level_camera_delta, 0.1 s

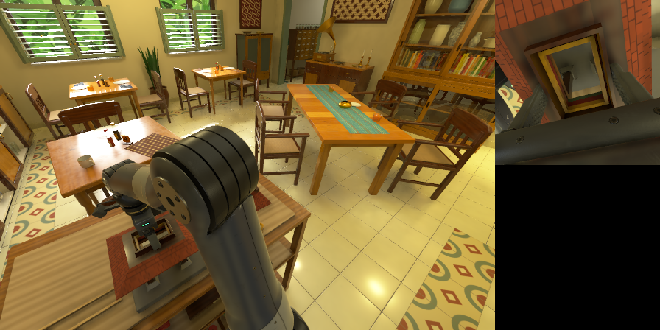R -289 517 354, 0 100 0, -60 0 80, 81. Base. Camera 719, 0 59 81, 100 0 0

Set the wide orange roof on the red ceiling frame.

R500500500500501500515
